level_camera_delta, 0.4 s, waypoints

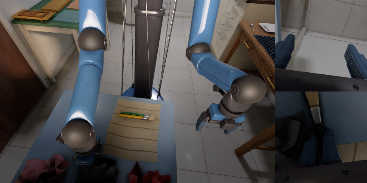R -147 595 168, 0 100 -1, 8 1 100, 13. L 296 508 256, 0 100 0, 99 0 -12, 94. Base. Camera 727, 2 76 65, 100 -3 0

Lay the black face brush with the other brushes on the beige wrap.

R499500500500500500495 L500500500
